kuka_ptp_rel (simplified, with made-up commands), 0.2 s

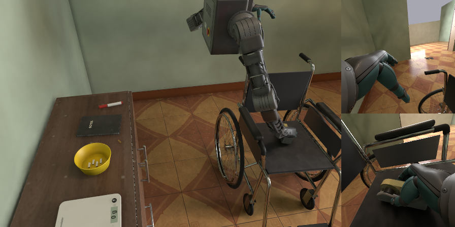R joints 18 26 -70 49 48 17 55, 456 -140 549, 14 70 -70, 98 -19 0, 52, tips 14 13 124, 21 80 125, 4 80 125, -13 81 122. L joints -39 41 53 133 76 -52 19, 413 435 1082, 42 -40 -81, -91 -23 -36, 96, tips 15 12 123, 21 -106 124, 4 -106 125, -13 -107 122. Torso joints 375. Base. Camera -332 -1269 1609, 3 79 -62, 100 -4 -1

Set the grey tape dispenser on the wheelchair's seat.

R: PTP_REL {A1 1.15, A2 -1.85, A3 -2.29, A4 -4.03, A5 -0.86, A6 2.06, A7 2.52}
R: GRIP(37.2)
L: PTP_REL {A1 0.08, A2 0.08, A3 -0.23, A4 -0.01, A5 0.70, A6 0.30, A7 -1.45}
